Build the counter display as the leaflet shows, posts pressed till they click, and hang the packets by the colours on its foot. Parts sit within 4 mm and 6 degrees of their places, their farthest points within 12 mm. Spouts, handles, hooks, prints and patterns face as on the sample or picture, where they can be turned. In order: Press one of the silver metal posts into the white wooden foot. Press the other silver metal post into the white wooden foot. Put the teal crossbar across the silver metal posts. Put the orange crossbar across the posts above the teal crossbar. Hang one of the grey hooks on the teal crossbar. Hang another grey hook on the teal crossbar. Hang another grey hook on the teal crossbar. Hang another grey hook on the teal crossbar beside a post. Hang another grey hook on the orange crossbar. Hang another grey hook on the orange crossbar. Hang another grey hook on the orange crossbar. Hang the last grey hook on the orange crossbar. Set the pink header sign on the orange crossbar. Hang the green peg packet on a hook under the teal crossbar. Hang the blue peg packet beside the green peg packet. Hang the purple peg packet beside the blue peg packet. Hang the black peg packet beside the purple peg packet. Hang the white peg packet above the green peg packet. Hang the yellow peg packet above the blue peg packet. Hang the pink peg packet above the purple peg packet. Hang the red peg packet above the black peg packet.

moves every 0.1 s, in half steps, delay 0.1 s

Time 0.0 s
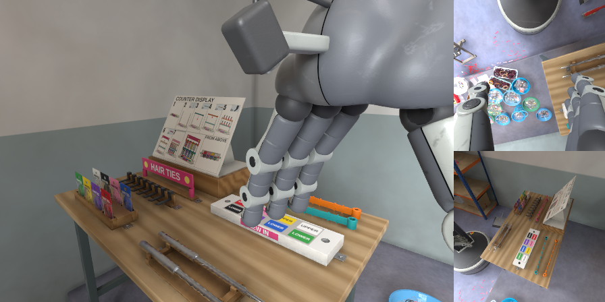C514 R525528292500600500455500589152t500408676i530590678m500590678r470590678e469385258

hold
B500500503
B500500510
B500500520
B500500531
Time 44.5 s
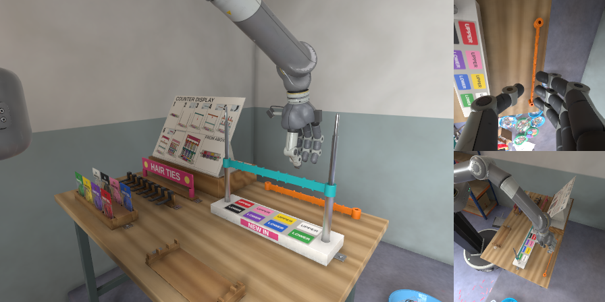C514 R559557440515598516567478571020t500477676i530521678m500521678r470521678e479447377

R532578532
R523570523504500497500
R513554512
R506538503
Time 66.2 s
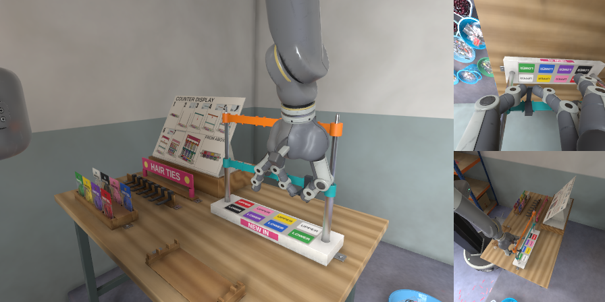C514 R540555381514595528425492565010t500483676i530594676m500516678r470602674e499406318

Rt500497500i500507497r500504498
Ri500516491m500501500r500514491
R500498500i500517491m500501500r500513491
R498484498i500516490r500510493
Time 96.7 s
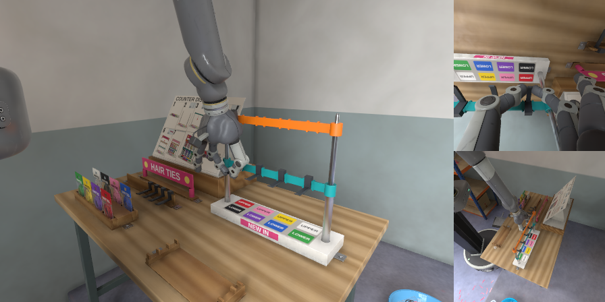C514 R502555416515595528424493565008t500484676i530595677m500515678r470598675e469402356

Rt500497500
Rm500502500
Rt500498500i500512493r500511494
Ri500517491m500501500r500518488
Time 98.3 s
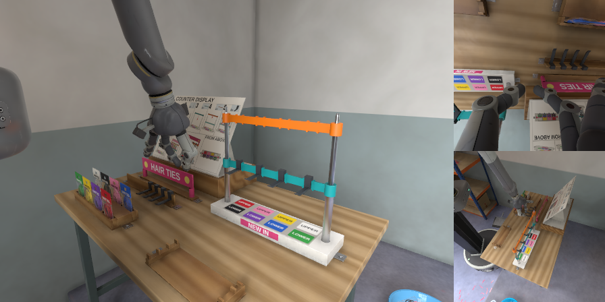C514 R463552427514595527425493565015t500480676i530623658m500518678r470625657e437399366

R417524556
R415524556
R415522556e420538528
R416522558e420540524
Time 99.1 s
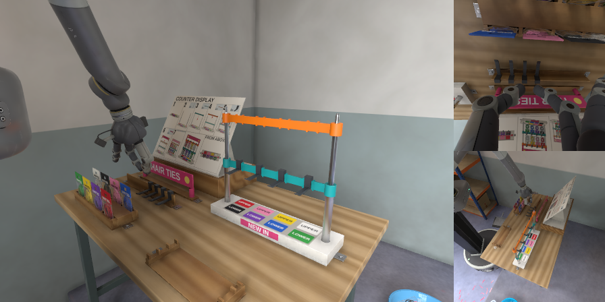C514 R427565452515596526425494566015t500480676i530623658m500518678r470625657e406417379

R478566515e482558528
R493562505e495550524
R500552500e502540518
R502544498500500500500e502534516
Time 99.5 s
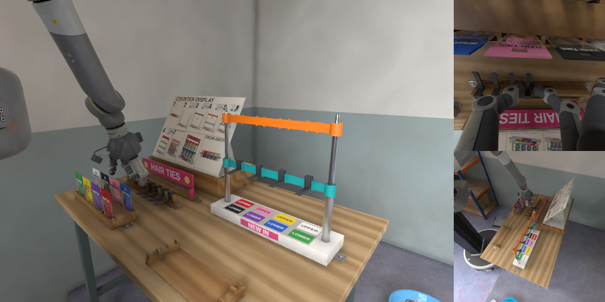C514 R424578454515595526425494566015t500480676i530623658m500518678r470625657e403429384

R502538500
R500534500
R500524498
R500510500
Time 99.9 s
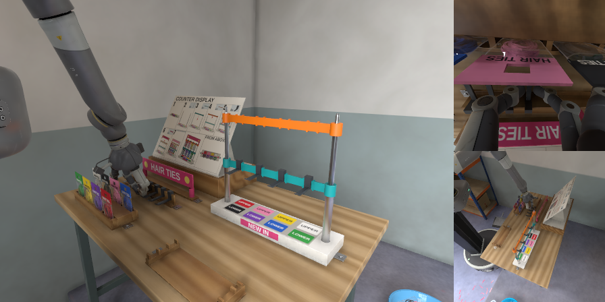C514 R424586454515596525425494566015t500480676i530623658m500518678r470625657e403435386

hold
hold
Rt500504500m500496500
Rt500505500m500495500
Rm500495500
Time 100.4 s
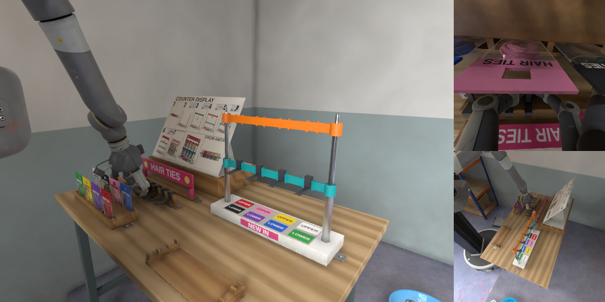C514 R424586454515595526425494566010t500482676i530623658m500515678r470625657e404435386

Rt500505500m500495500
Rt500501499m500498499
Rt500504498i500499500m500493497r500498502
Rt500506497i500495504m500489495r500493506
Ri500492507m500490496r500491508
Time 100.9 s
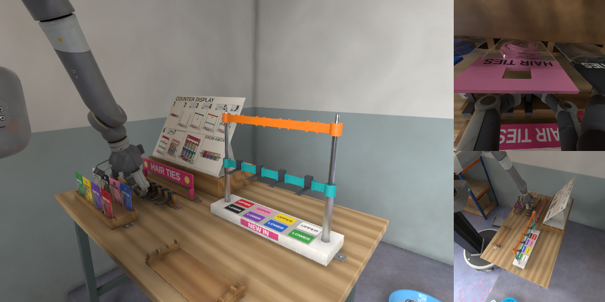C514 R424586454515595526425494566006t500484676i530621660m500514678r470624658e404435386

R500496500t500506498i500493506m500490496r500491507
R500484500i500494504r500492506
R500468498r500493505
R500450498i500498502r500497502
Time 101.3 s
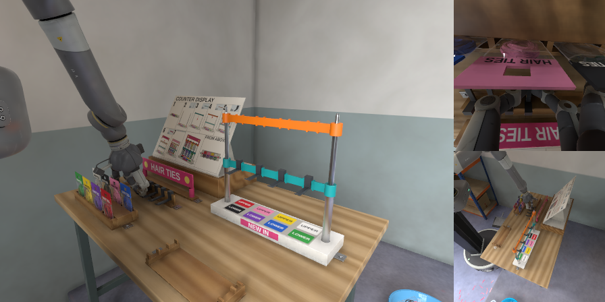C514 R424584454515595526425494566005t500484675i530609670m500513678r470610669e404432385

R504440497
R524436483
R551436466i500499500
R568442452i500497502
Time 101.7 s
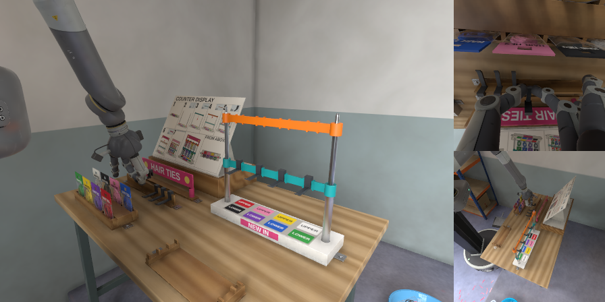C514 R428570451515595526425494566005t500484675i530608670m500513678r470606672e408419380

R579450445i500495503
R582456444
R582456444
R580456443
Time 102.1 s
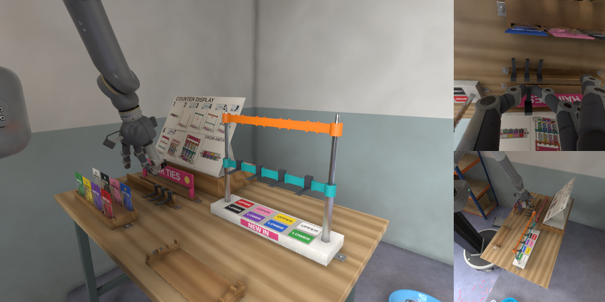C514 R445559439515595526425493566005t500484675i530603673m500513678r470606672e422406373

R582456444
R582456444i500498501r500502498
R582456442
R582456444
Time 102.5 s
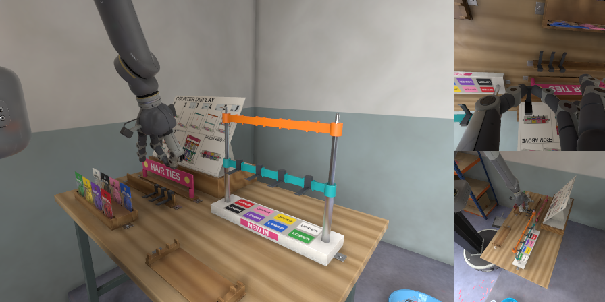C514 R462549427515595526425493566005t500484675i530602673m500513678r470604673e437395363

R582454444
R580454443500500500500
R580456443
R582456444i500498501
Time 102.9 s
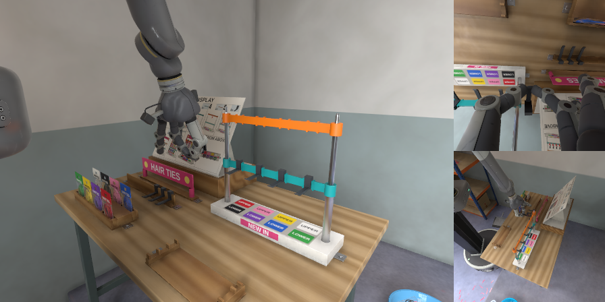C514 R480539414515595527425493566005t500484675i530601674m500513678r470602674e450387348

R582456444
R580456443
R580456443
R582456444
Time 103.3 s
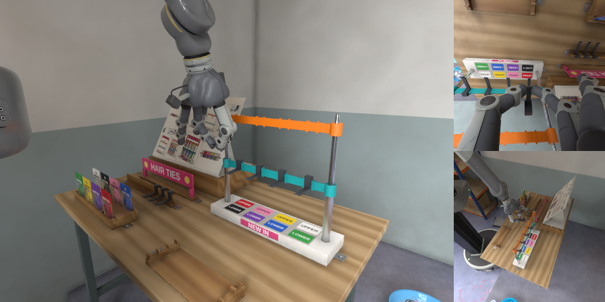C514 R498529401515595527425493566005t500484675i530600675m500513678r470602674e460382332

R582456444e522488436
R582454444e515490441
R579456445e513492447
R581458447e514496455
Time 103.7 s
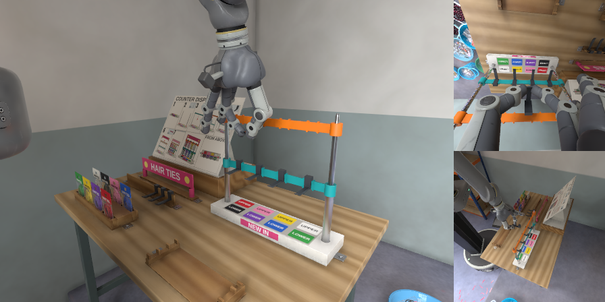C514 R516519389515595527425493566005t500484675i530600675m500513678r470602674e464380318

R583464452500500502500e517500464
R581478468
R574494487
R556506501
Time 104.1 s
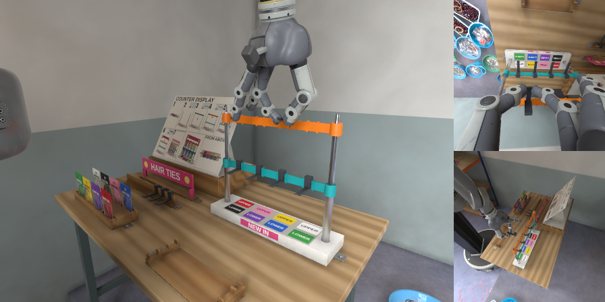C514 R533513380514595527425492566005t500484675i530600675m500513678r470602674e470382313

R537508507
R518504504
hold
hold
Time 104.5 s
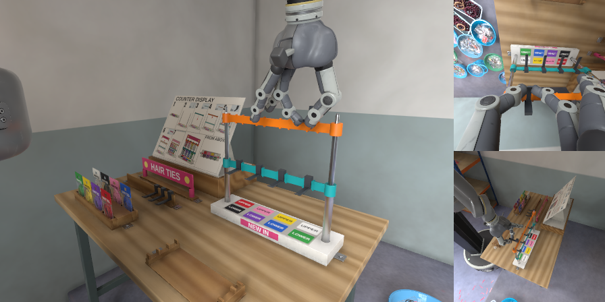C514 R540514381514595526425492566005t500484675i530600675m500513678r470602674e473384314

R498500500
R500502500
R500508500
R500512500
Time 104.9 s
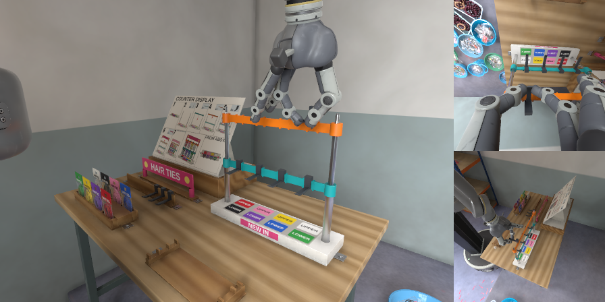C514 R540514381514595526425493566005t500484675i530600675m500513678r470602674e473384314

R500510502
R501508504
R502510502
R502514500
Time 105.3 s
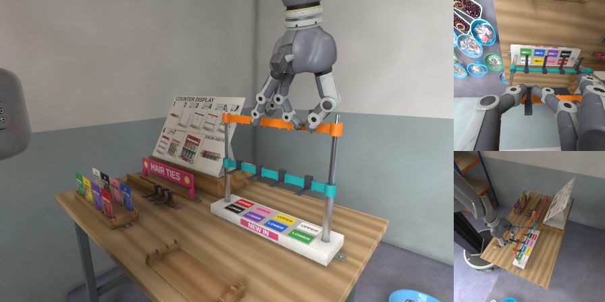C514 R540517381514595526425493566005t500484675i530600675m500513678r470602674e475385315

R500514500
R498514500
R498512498
R500510498
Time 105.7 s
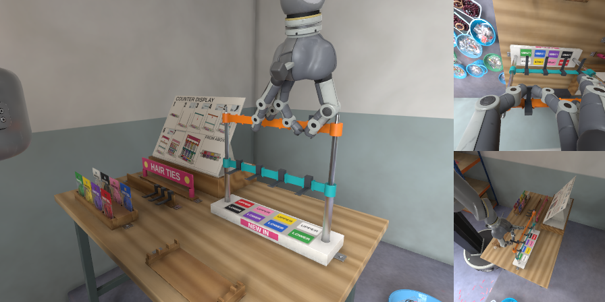C514 R540520381514595526425493566005t500484675i530600675m500513678r470602674e477386316

hold
R498500500
hold
hold
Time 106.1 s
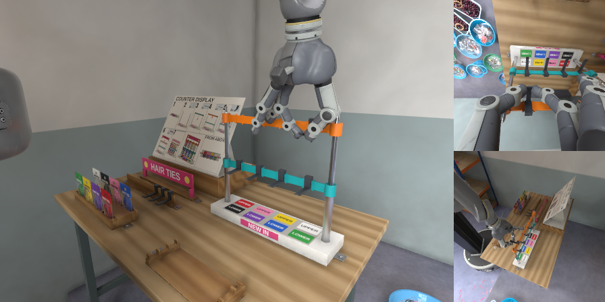C514 R540521381514595527425493566005t500484675i530600675m500513678r470602674e477386316

hold
Rt500505498i500499500m500493497r500505497
Rt500502499m500498499r500502499
Rt500499500i500501500m500501500r500501500
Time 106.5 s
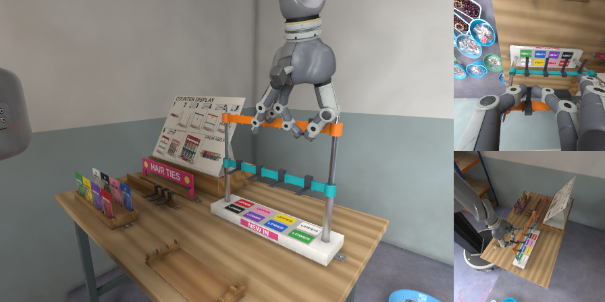C514 R540521381514595527425493566006t500484675i530599675m500513678r470602674e477386316

Rt500498500i500501500m500502500r500499500
Rt500496500m500503500
hold
Ri500507496m500502500r500507496
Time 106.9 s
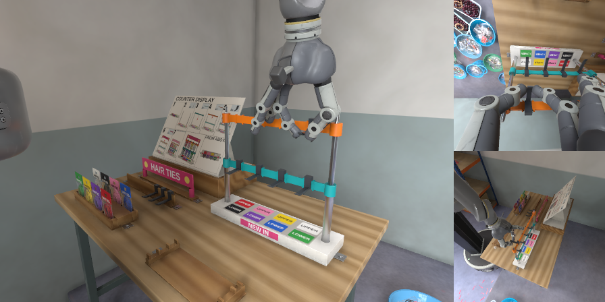C514 R540521381514595527425493566011t500482676i530600675m500516678r470601674e477386316

Ri500513492r500515490
R500498500i500517488m500501500r500515490
R498484498i500515488r500512491
R493470495i500511491r500510492
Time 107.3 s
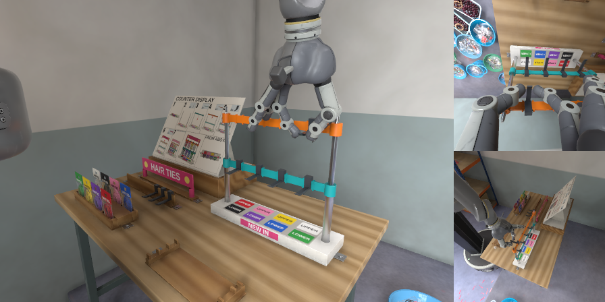C514 R540520381514595526425493566014t500480676i530614666m500518678r470616665e476386315

R470464494i500508493
R444466493i500505496
R420484498r500504497
R402504508i500502499
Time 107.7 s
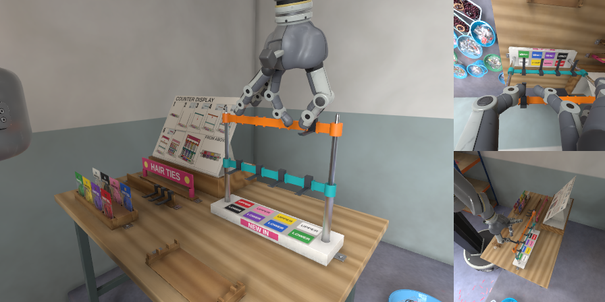C514 R532513380514595527425493566015t500480676i530623658m500518678r470623659e466380313

R402522526
R410534541
R417540552500500500500
R420542557
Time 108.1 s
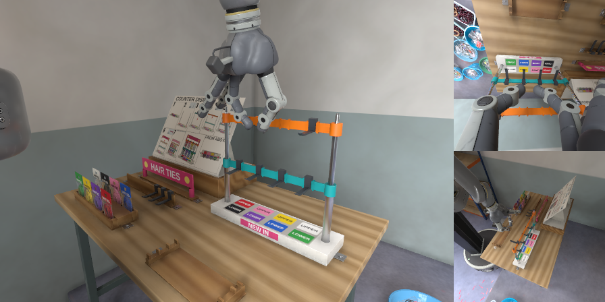C514 R511519386514595527425493566015t500480676i530625657m500518678r470623658e459379319

R422542559
R424542557
R424542559e486518563
R422544559e484522565
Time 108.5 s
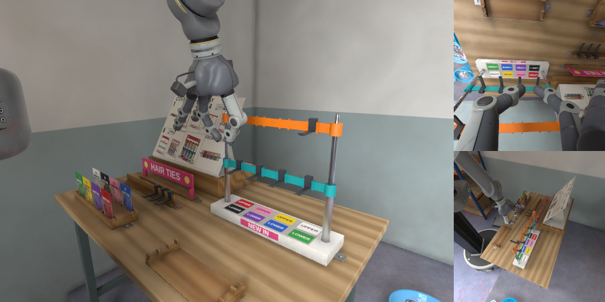C514 R494528399515595526425493566015t500480676i530625657m500518678r470623658e456382333

R422544559e476524568
R422542559500500500500e465526570
R420542559e455528573
R420542561
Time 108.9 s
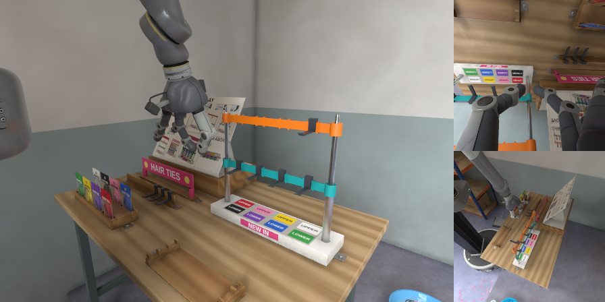C514 R477538412514595526425493566015t500480676i530625657m500518678r470623658e449388349

R422542561
R422542559
R422542557
R422544559
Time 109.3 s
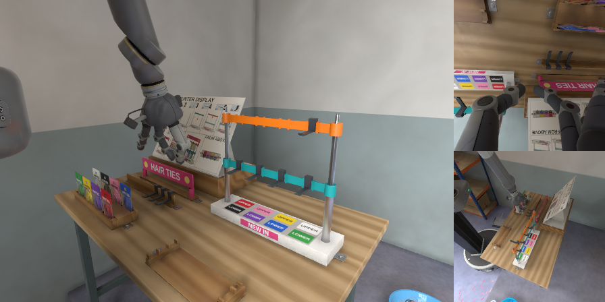C514 R459548426514596526425493566015t500480676i530625657m500518678r470623658e435396363

R422544559
R422544559
R424544557
R429548554
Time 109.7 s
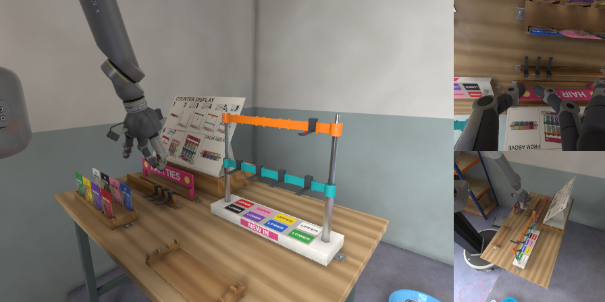C514 R442558439515596526425494566015t500480676i530625657m500518678r470623658e423407374

R445560542
R462570528
R482568514
R498560504
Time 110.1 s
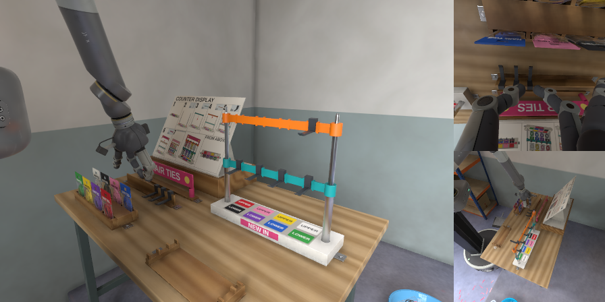C514 R431571447515596526425494566015t500480676i530625657m500518678r470623658e415420382

R502552498
R502544498
R500538498
R500530500
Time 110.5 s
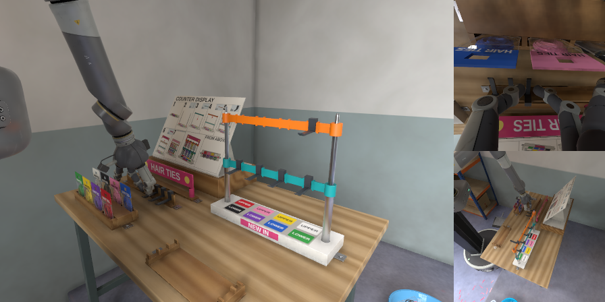C514 R431583447515595526425494566015t500480676i530625657m500518678r470623658e413429386

R502518500
hold
hold
Rt500499500
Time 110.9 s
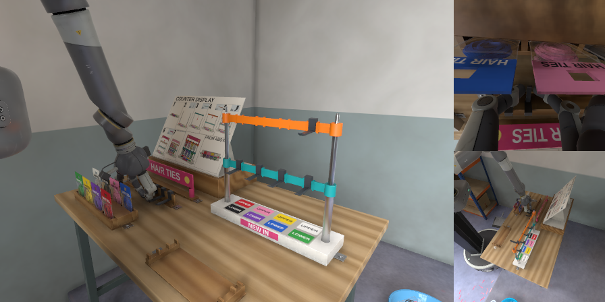C514 R431586447515595526425493566015t500480676i530625657m500518678r470623658e413431387

R500500500
hold
Rt500503500m500497500
Rt500504500m500495500
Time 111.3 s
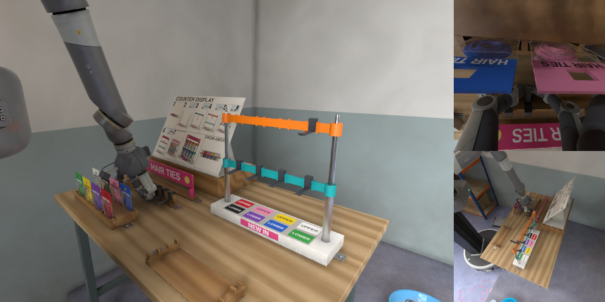C514 R431586447515595526425493566014t500480675i530625657m500518678r470623658e412431387

Rm500495500
Rt500504500m500495500
Rt500499500m500499499
Rt500502499i500499501m500495498r500500499
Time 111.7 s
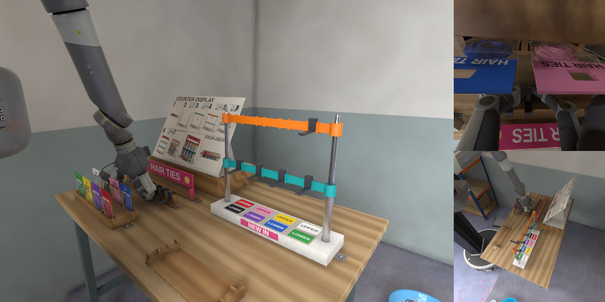C514 R431586447515595526425493566008t500483676i530625657m500514679r470623658e413431387

Rt500505498i500495504m500491496r500497503
Rt500506498i500491508m500490496r500493506
R500498500t500506498r500492506
R500486500t500506498i500492506r500491507
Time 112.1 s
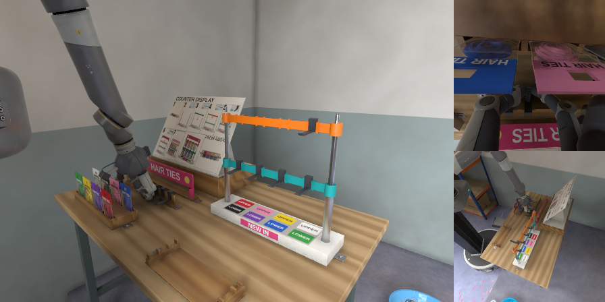C514 R431586447515595526425493566006t500483675i530618663m500512678r470617664e413431387

R500470498i500492506r500493505
R500452498i500492506r500493504
R502440498i500492505r500496502
R522432487i500496502r500495503
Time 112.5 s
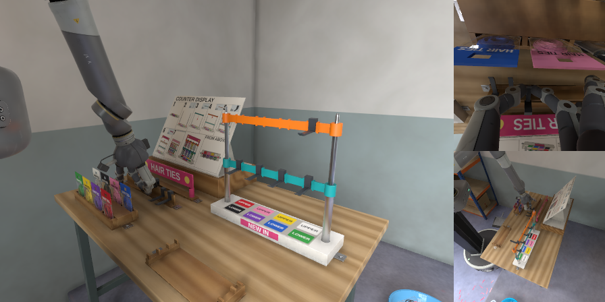C514 R432576447515595526425493566005t500484675i530608670m500512678r470607670e414423383

R544430471r500493504
R564434457i500496502r500493504
R575442451i500494503
R579446449i500493504r500496502
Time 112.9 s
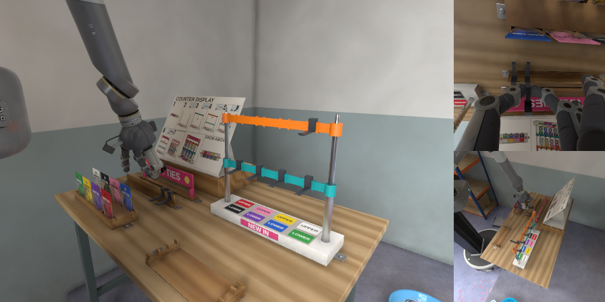C514 R444562438515595527425493566005t500484675i530603673m500512678r470601674e424408375

R579448449
R579448449i500495502r500497501
R579446449
R579446449r500498501
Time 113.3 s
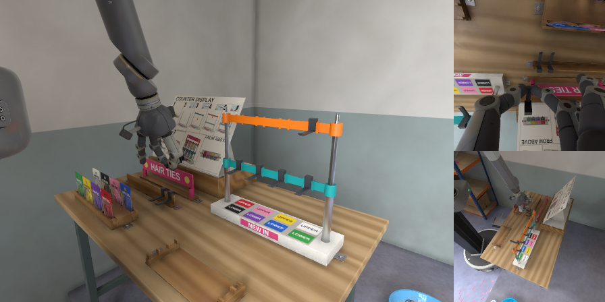C514 R461550427514595527425493566005t500484675i530596676m500512678r470597675e438397364

R579446447i500498501r500498501
R579446447
R579446449
R579448449e545470427
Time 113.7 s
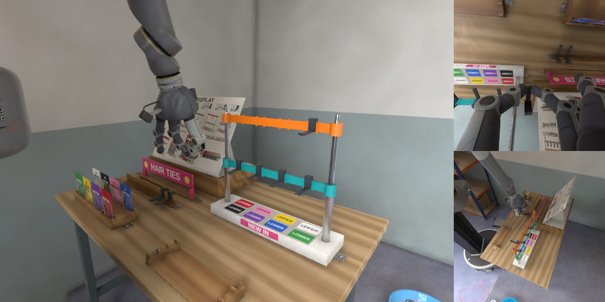C514 R479538416515595527425493566005t500484675i530595676m500512678r470595676e452388347

R579448449e531472429
R575448451e525476430
R577448451e525478430
R577448451
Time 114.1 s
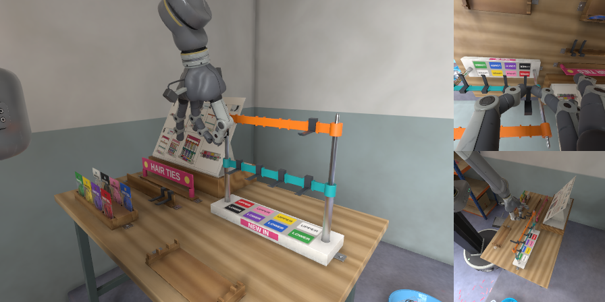C514 R496526404515595527425493566005t500484675i530595677m500512678r470595676e459382332

R579446451
R579448451
R580454453
R579470467
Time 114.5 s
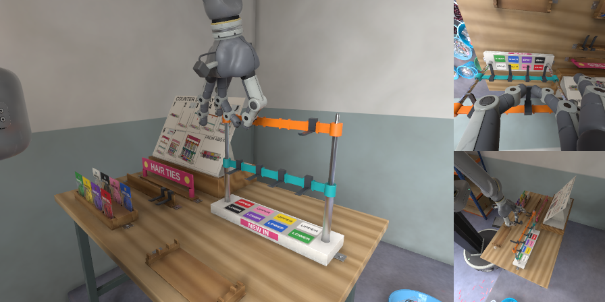C514 R513515394514595527425493566005t500484675i530594677m500512678r470595676e462379318

R576486485
R560500501
R541508507
R522506505
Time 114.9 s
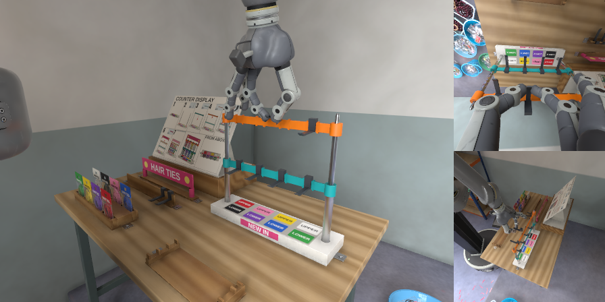C514 R526514393514595526425493566005t500484675i530594677m500512678r470595676e469382317

hold
hold
hold
hold
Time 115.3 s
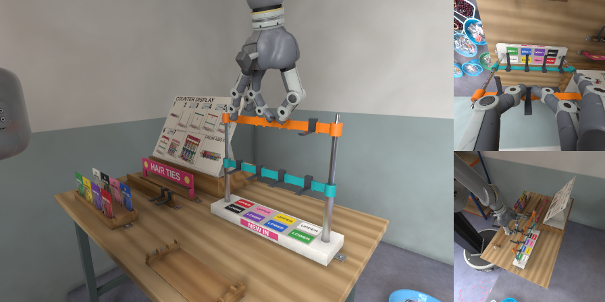C514 R527514393514595526425493566005t500484675i530594677m500512678r470595676e470383318

R498508500
R498514502500502498500
R500514502
R501508504
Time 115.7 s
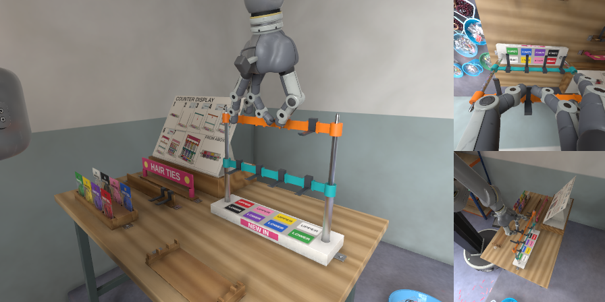C514 R527516393515595526426494567005t500484675i530594677m500512678r470595676e470383319

R502508502
R502512500
R500516500
R498516500
